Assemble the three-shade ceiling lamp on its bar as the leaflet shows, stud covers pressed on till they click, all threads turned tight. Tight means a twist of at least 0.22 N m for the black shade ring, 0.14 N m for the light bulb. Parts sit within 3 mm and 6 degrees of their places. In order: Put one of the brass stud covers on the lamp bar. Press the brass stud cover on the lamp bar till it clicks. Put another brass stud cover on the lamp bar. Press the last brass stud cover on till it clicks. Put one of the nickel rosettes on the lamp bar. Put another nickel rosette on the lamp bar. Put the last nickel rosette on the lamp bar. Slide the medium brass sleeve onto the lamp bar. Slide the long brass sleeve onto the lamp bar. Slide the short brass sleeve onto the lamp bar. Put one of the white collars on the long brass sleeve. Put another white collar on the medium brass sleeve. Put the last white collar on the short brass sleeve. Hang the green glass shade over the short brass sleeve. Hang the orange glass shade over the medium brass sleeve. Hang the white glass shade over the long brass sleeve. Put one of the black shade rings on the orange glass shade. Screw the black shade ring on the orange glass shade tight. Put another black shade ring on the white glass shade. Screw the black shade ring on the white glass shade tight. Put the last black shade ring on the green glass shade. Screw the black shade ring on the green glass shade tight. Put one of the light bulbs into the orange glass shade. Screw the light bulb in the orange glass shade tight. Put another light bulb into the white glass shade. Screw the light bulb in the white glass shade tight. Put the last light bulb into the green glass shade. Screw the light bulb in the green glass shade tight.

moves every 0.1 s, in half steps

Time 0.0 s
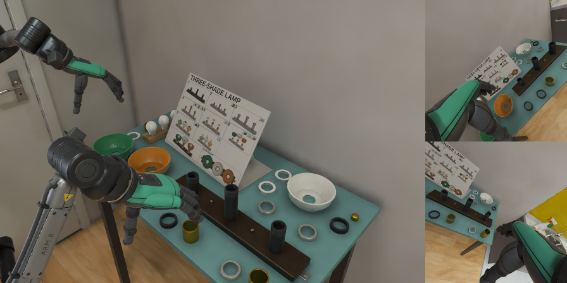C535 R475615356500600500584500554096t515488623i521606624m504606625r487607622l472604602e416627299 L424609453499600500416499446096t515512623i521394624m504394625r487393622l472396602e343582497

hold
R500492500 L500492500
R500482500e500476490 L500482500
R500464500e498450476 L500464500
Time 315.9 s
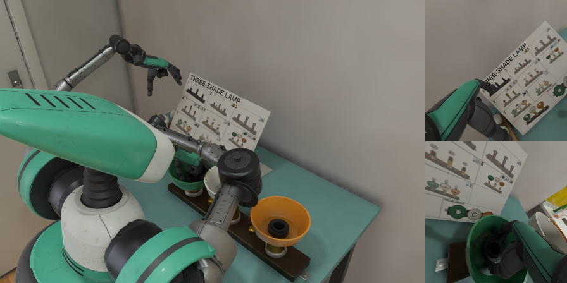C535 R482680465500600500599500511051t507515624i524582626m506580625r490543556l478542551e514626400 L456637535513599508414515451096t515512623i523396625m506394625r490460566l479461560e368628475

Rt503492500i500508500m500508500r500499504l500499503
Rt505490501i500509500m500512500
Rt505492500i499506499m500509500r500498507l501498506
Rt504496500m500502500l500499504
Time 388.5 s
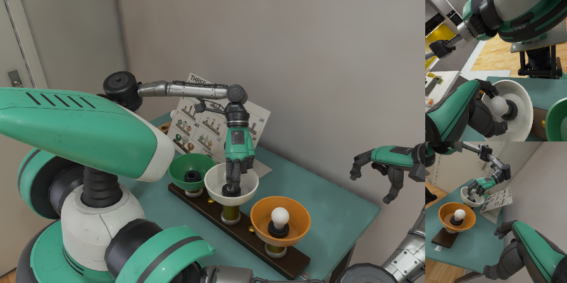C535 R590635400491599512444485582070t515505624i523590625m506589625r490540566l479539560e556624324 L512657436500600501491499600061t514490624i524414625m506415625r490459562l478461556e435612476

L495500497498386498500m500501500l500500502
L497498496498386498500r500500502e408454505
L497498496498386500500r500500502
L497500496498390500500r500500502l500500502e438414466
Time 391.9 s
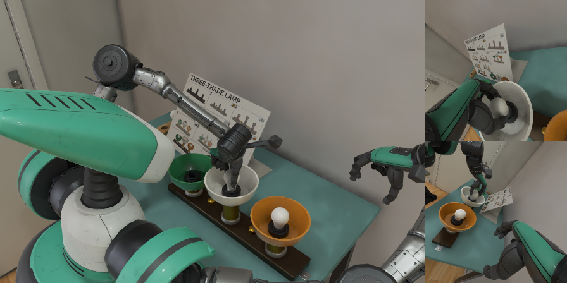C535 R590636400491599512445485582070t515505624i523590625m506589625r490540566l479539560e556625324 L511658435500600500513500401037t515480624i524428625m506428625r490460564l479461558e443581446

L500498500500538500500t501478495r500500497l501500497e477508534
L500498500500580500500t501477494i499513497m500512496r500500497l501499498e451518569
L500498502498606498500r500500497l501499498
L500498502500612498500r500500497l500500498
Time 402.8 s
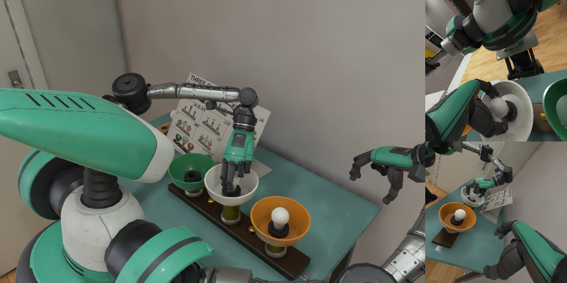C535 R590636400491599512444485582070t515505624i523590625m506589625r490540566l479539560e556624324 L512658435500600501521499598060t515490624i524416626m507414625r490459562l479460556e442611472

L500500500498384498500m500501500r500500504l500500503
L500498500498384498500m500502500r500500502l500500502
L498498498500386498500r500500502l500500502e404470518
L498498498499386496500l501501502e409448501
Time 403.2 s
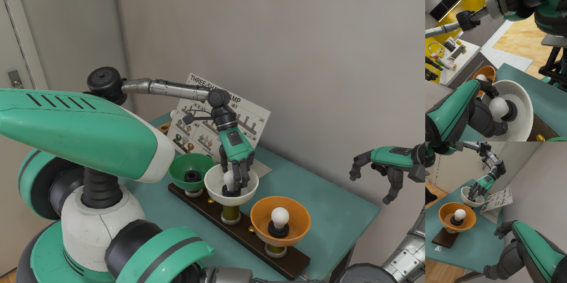C535 R590636400491599512445485582070t515505624i523590625m506589625r490540566l479539560e556625324 L512658436499600501445498583060t515491624i524416626m506416625r490459565l478460559e423610479

L500498498499388496500
L499498496499394496500e445414462
L499500496499400496500
L501500496499404496500e486386417
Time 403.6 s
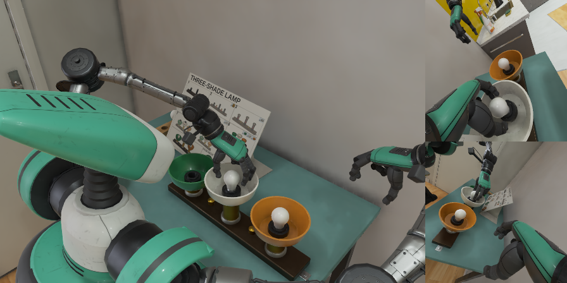C535 R590636400491599512445485582070t515505624i523590625m506589625r490540566l479539560e556625324 L511659436499600501403499525060t515491624i524416626m506416625r490459566l479461559e412593473

L501498496500406498500
L499498496500402498500
L498500498500398498500e534428401
L500500500502394498500e551470443
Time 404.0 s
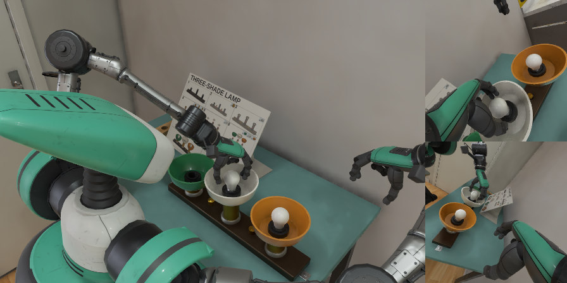C535 R590636399491599512444485582070t515505624i523590625m506589625r490540566l479539560e556624324 L511658435499600500406499466060t515491624i524416626m506416625r490459566l479461560e415573452

L500500500502392500500e570504484
L502500500500388500500e586526504
L502500498500386498500e598544514
L499502496500386500500e602558516
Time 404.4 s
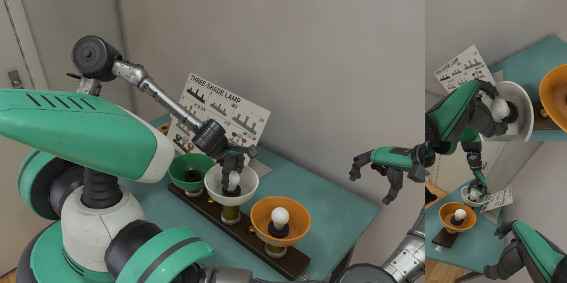C535 R590636400492599512445486582070t515505624i523590625m506589625r490540566l479539560e556625324 L511658436500600499465500406060t515491624i524416626m506416625r490459566l479461560e430577451

L499502496500388500500
L499502496500416500500
L499500496502458500500
L498500498500488502500
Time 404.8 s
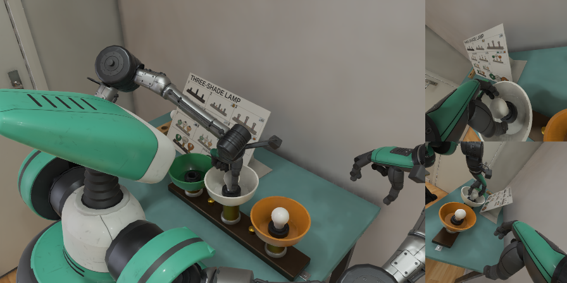C535 R590636399491599512445485582070t515505624i523590625m506589625r490540566l479539560e556625324 L511658435500600500513500401060t515491624i524416626m506416625r490459566l479461560e443583449

hold
hold
Lt500499500m500501500
Lt500495500i500504500m500505500
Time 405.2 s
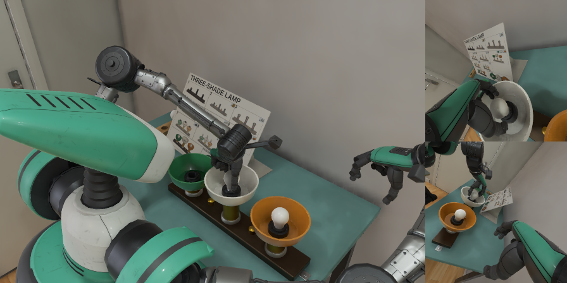C535 R590636400491599512445485582070t515505624i523590625m506589625r490540566l479539560e556625324 L511658435499600500513500401059t515490624i524416626m506416625r490459566l479461560e444583449

hold
Lt500495500i500505500m500505500
Lt500496500i500505500m500505500
L500500500t500496500i500505500m500505500
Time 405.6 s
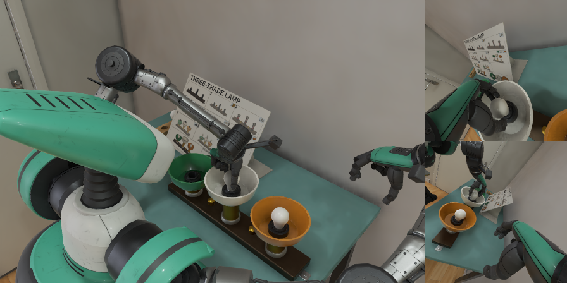C535 R590636400491599512445485582070t515505624i523590625m506589625r490540566l479539560e556625324 L511658435500600500513500401047t515484624i523423626m506423625r490459566l479461560e444583449

Lt500496500i500505500m500505500
Lt500496500i500506500m500505500
Lt500501500i500506500m500505500
Lt500499500i500501500m500501500
Lt501490499i500504499m500504499r500500499l500500499
Lt501480496i499508498m500507497r500500497l500500497
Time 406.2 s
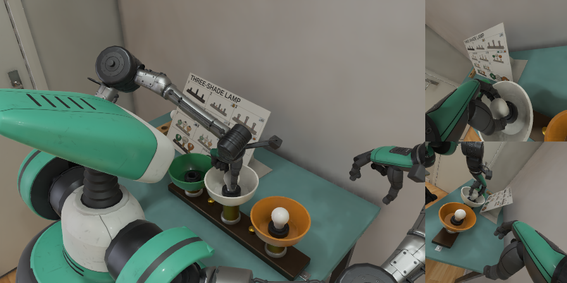C535 R590636400491599512445485582070t515505624i523590625m506589625r490540566l479539560e556625324 L511659436500600500513500401040t515482625i524427626m506427626r490459566l479461559e444583449

Lt502476494i499511497m500510496
L500498500500528500500r500500497l501500497
L500498500500570500500t502477494i499513497m499512496r500500497l501499498
L500498500500600498500l501499498
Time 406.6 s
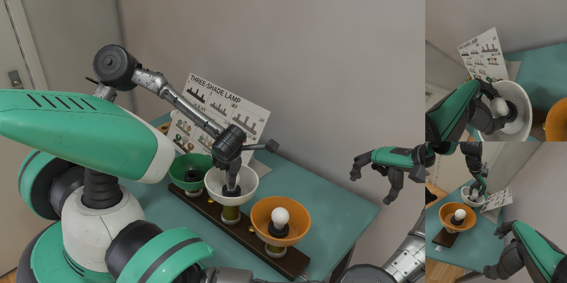C535 R590636399491599512445485582070t515505624i523590625m506589625r490540566l479539560e556625324 L511659435499600500492500400037t515480624i524428625m506428625r490460562l479461556e440583452

L500498500500612498500r500500497l500500498
L500498500500612500500l500500498e414526571
L502498500500612500500r500499497l500500498
L502498500500612500500e418552568
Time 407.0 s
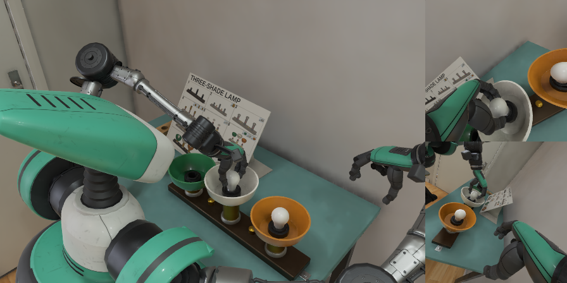C535 R590636400491599512445485582070t515505624i523590625m506589625r490540566l479539560e556625324 L511659435499600500424499435037t515480624i524428625m505429625r490459559l479460553e424588466

L500498500500614500500r500499498l500499498
L500498500500610500500
L500498498500604500500r499499499e464566542
L500498498498600500500e488584540
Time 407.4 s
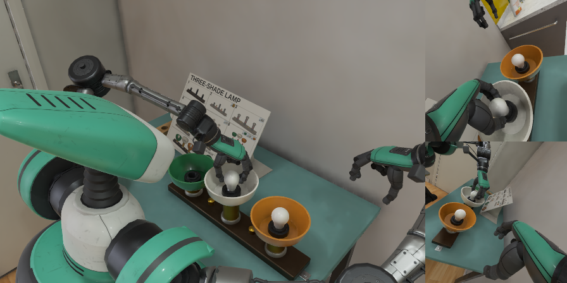C535 R590636400491599512445485582070t515505624i523590625m506589625r490540566l479539560e556625324 L511659435499600501400499507037t516480624i524428625m505429625r490458557l479459551e413601478

L500498498498604500500m501511497r499499499l500499500e516602538
L500500500498608500500
L500500500500610500500
L500500498500612500500
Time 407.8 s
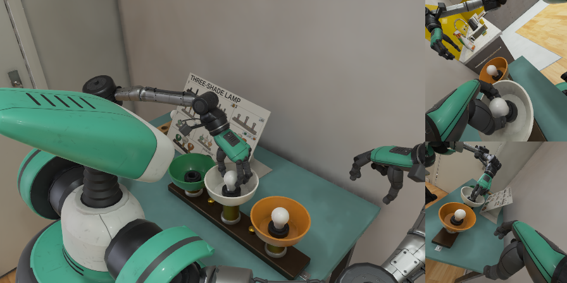C535 R590636400492599512445485582070t515505624i523590625m506589625r490540566l479539560e556624324 L512659435500600500430500572037t516480624i525428625m506428625r490458556l478458551e419619483

L500500498500614502500
L500500498500616502500e595524474
L500498498500616502500
L500498498500614502500e601492451
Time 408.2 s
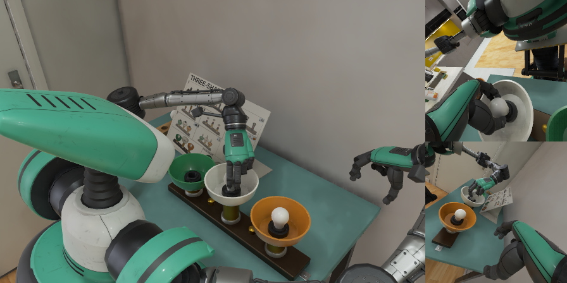C535 R590636400492599512445486582070t515505624i523590625m506589625r490540566l479539560e556625324 L512659435500600500503500600037t516480624i525428625m506428625r490458556l478458551e437625478

L500498498502614502500
L500498498504614501500e583478440
L500500498504616501500t497477494i498513497e574450433
L500498500502602502500e550414433
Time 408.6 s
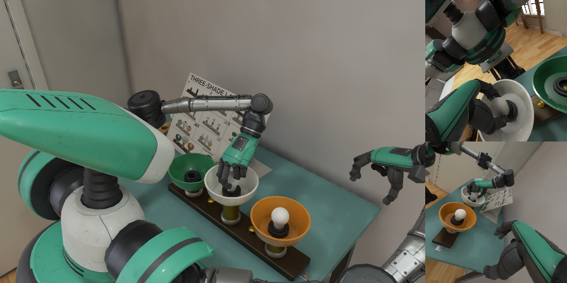C535 R590636400491599512445486582070t515505624i523590625m506589625r490540566l479539560e556625324 L512660435501600499573500568035t521479624i524428625m506430625r490458556l478458551e453621467

L498496500502562502500t493478494
L496494503t491479494i498515496
hold
Lt490479494m501507497
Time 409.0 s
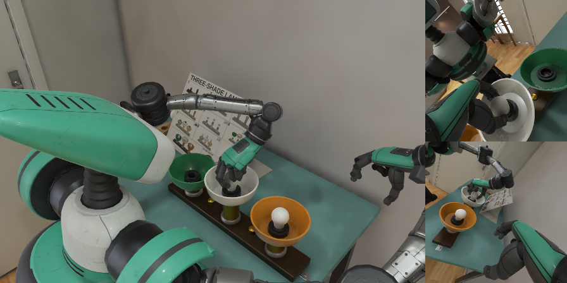C535 R590636399491599512445485582070t515505624i523590625m506589625r490540566l479539560e556624324 L512660434500600499588501547034t521478624i523427625m505432625r490458556l478458551e457614461

L497494505t494486497i500510498m501504498
Lt499497500i500502500m500501500
L497492505t500501500i500499500m500499500e500490498
Lt500501500i500499500m500499500e499486494
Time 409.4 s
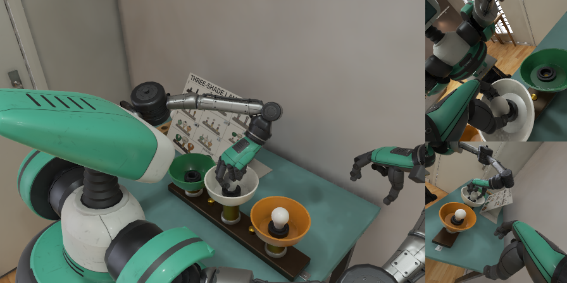C535 R590636399491599512445485582070t515505624i523590625m506589625r490540566l479539560e556624324 L512659434500600499588501547038t521480625i523426626m505430625r490458556l478458551e456613461

L499492504502502500500t501501500i500498500m500499500
Lt501502500i500498500m500499500
Lt499506500i500494500m501492499r500501502l500501501
Lt496510500i500490500m501487499r501503503l500500503
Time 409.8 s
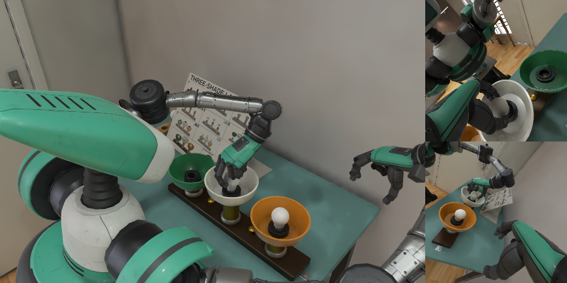C535 R590636400491599512445485582070t515505624i523590625m506589625r490540566l479539560e556625324 L512658435500600500589500546044t521483624i523422626m505425626r490458557l478459551e456612461

Lt495508500i500493500m501487499r500502506l500501503
Lt496504500m501494500r500501504l501503504
Lt497501500m501500500r500500503l501502505
L498498498500498500500r500500502
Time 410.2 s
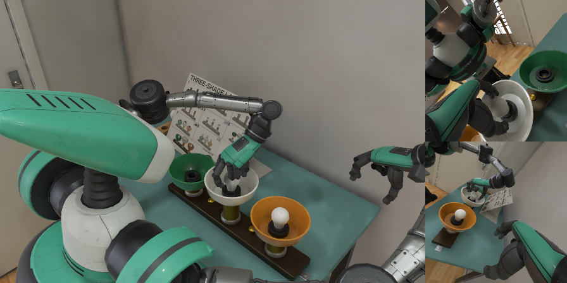C535 R590636400491599512445485582070t515505624i523590625m506589625r490540566l479539560e556625324 L512658435500600500589500546061t516491625i523415626m506414625r490460562l479461556e456612461

L498492498500494500500m500501500r500500502
L500482500500490500500r500500502l500500502
L500468500500484500500r500500502
L500456500500480500500r500500502
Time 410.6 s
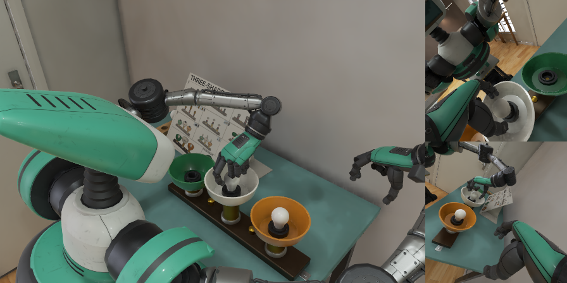C535 R590636400491599512445485582070t515505624i523590625m506589625r490540566l479539560e556625324 L512655435500600500585500552061t516491625i523415626m507415625r490460565l478461559e456611461

L498448500500478500500e488478500
L498448498500480500500e491468493
L498458500e490466489
L500472500500496500500e496476488
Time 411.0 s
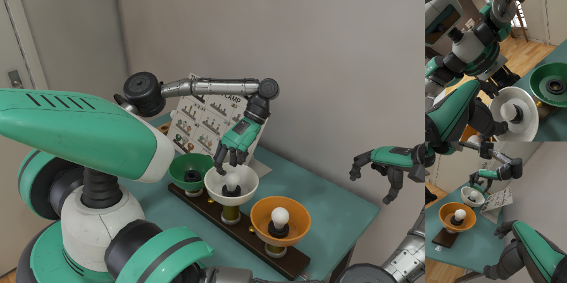C535 R590636400491599512444485582070t515505624i523590625m506589625r490540566l479539560e556624324 L512645435500600500578500563061t516491625i523415626m507415625r490460566l478461560e454605460

L500486500e499486492
hold
hold
hold
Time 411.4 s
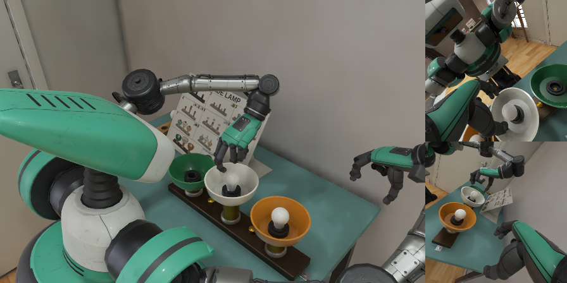C535 R590636400491599512445485582070t515505624i523590625m506589625r490540566l479539560e556624324 L512644435500600500578500563061t516491625i523415626m507415625r490460566l478461560e453603459

hold
hold
L500500498
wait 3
B500506500
B500519500
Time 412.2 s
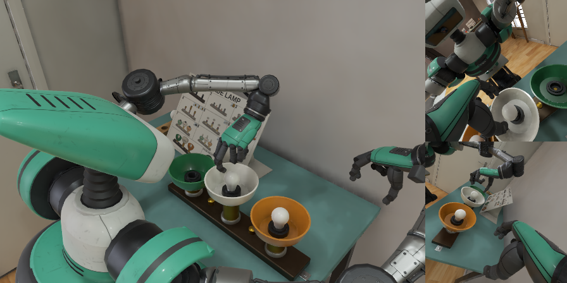C535 R590636400491599512445485582070t515505624i523590625m506589625r490540566l479539560e555624324 L512644435499600501578500563061t516491625i523415626m507415625r490460566l478461560e453603459

B500535499
L489498510 B499545499
Li501500500 B499547500
B499539500
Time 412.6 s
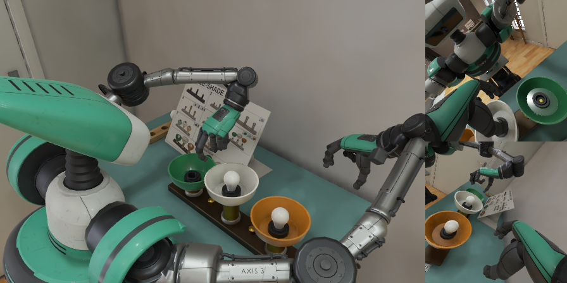C535 R575635414492599512444486582070t515505624i523590625m506589625r490540566l479539560e544625336 L497644449500600500578500563061t515491625i524415626m507415625r490460566l478461560e442603471

B500524499
hold
hold
hold
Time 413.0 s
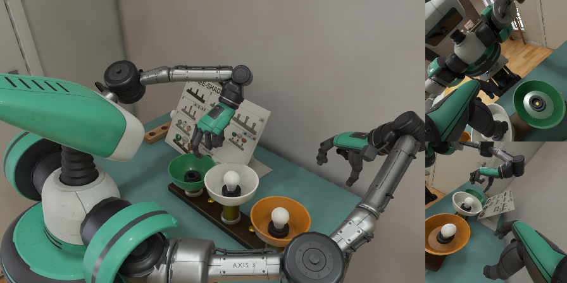C535 R575636414491599512445485582070t515505624i523590625m506589625r490540566l479539560e540624340 L497644450499600500578500562061t515491625i524415626m507415625r490460566l478461560e438603475

hold
hold
hold
hold
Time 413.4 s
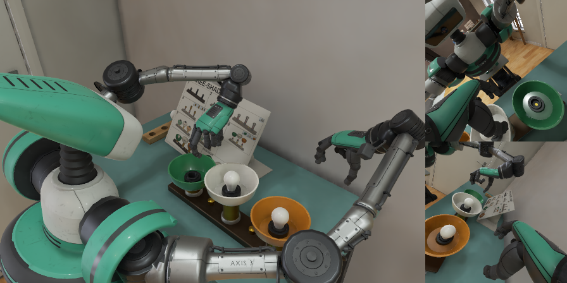C535 R573635416492599512445486582070t515505624i523590625m506589625r490540566l479539560e540624340 L495644451500600500578500562061t515491625i524415626m507415625r490460566l478461560e437603475

L503500495
hold
hold
L494498513500492500500
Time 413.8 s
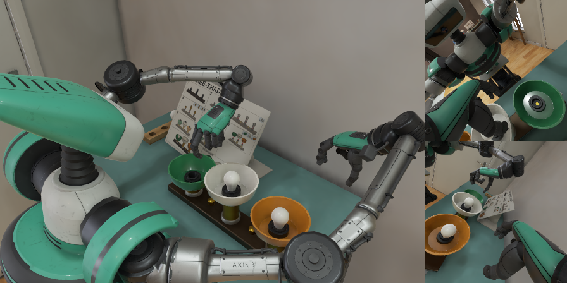C535 R574636415491599512445485582070t515505624i523590625m506589625r490540566l479539560e540624340 L496644450500600500578500563061t515491625i524415626m507415625r490460566l478461560e438603475

L490496526500482500500
L484492549500468500500
L479490568500454500500e446496539
L472486588500440500500e435494545
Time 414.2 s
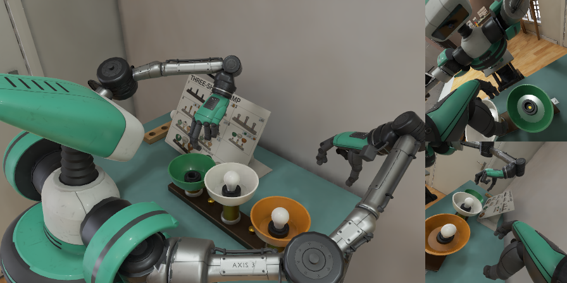C535 R574636415491599512445485582070t515505624i523590625m506589625r490540566l479539560e540625340 L493642461499600500559500580061t515491625i524415626m507415625r490460566l478461560e431603481

L466484599500432498500e421494548
L465484605500428498500e418500546
L465484605500426500500e421502537
L467484607500426500500e426504531
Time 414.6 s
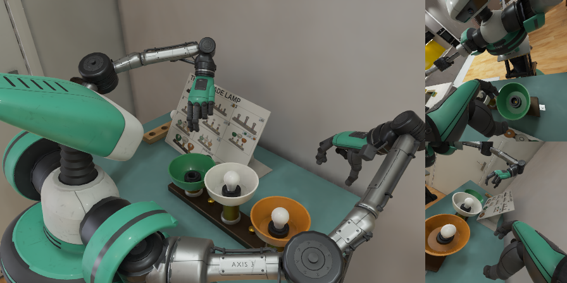C535 R574636415492599512445485582070t515505624i523590625m506589625r490540566l479539560e540624340 L486639483499600500512500599061t515491625i524415626m507415625r490460566l478461560e416603490

L467484605500428500500e432510528
L465484605500428500500e433516525
L465484605500428500500e438512518
L465484607502426500500e443504511
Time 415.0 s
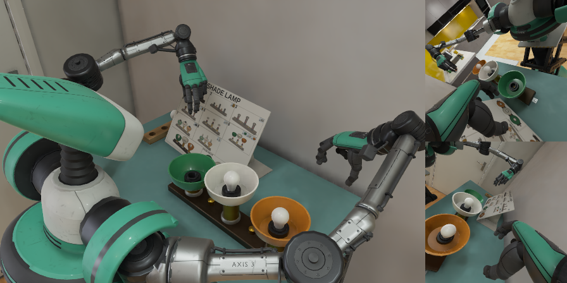C535 R574636415492599512445485582070t515505624i523590625m506589625r490540566l479539560e540624340 L479636504499600499462501592061t515491625i524415626m507415625r490460566l478461560e402605495

L467484607502426500500e448502507
L467484605502428498500e452504506
L467484605502428500500e461512507
L467484605502428500500e468506503
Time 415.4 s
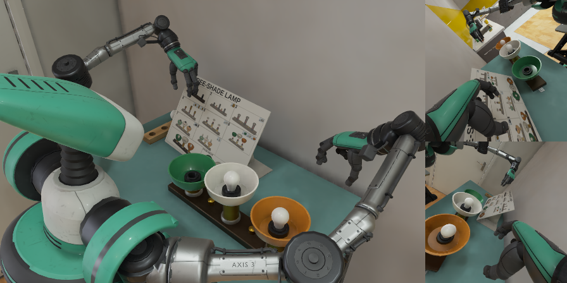C535 R574636415491599512445485582070t515505624i523590625m506589625r490540566l479539560e540625340 L473633526500600499421500561061t515491625i524415626m507415625r490460566l478461560e393606496

L467484605502426500500
L467484605502426500500
L467484605502428500500
L469486605502428500500
